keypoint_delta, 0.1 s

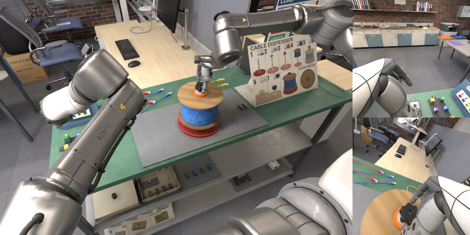R 83 460 672, -14 99 -1, -14 -1 99, 36, tips 13 15 134, 16 86 136, 7 47 80, -11 43 71. L -313 362 412, -28 82 51, 88 0 48, 34, tips 13 -16 134, 17 -86 136, 7 -47 80, -11 -44 71. Base. Camera 1526, -2 69 73, 100 3 0

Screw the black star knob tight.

R500500502507500501494500489t500500500i499500499m500500499r500500499 L500500500504500502496500498t500500500i500500500m500500500r500500500 B500500500
